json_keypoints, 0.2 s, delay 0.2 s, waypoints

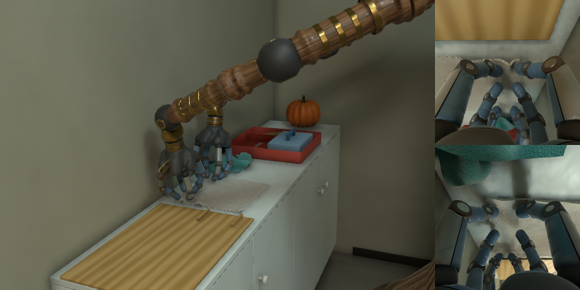R 805 152 786, 0 27 -96, -72 67 19, 52, tips 0 -34 178, 34 0 178, 0 37 179, -37 0 179. L 810 322 786, 0 -28 -96, 70 69 -20, 37, tips 0 31 177, 25 0 176, 0 -25 176, -25 0 176. Base. Camera 56 1579 1391, 43 -85 -29, -90 -44 -4
{"right": {"points": [805.2, 119.9, 901.3, 830.9, 128.3, 778.9, 779.4, 176.6, 792.6], "thumb": [0.0, -34.3, 177.9], "index": [34.3, -0.4, 177.6], "middle": [0.1, 37.2, 178.6], "ring": [-36.9, -0.1, 178.7]}, "left": {"points": [809.0, 356.1, 901.5, 829.5, 341.9, 780.7, 789.5, 302.8, 792.0], "thumb": [0.0, 31.2, 176.9], "index": [24.6, -0.1, 175.7], "middle": [0.1, -25.5, 175.7], "ring": [-25.4, -0.2, 175.9]}, "base": [0.0, 0.0, 0.000]}

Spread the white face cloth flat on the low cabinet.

{"right": {"points": [804.9, 118.3, 899.6, 832.9, 125.0, 776.8, 777.2, 177.2, 791.6], "thumb": [0.0, -40.4, 179.9], "index": [40.3, 0.6, 179.6], "middle": [0.1, 37.7, 178.7], "ring": [-37.5, -0.1, 178.3]}, "left": {"points": [809.3, 355.6, 900.9, 835.9, 347.5, 778.4, 783.7, 296.3, 793.1], "thumb": [0.0, 36.5, 179.4], "index": [36.6, -0.1, 179.3], "middle": [0.1, -36.6, 179.2], "ring": [-37.3, -0.2, 179.1]}, "base": [0.1, 0.5, 0.000]}
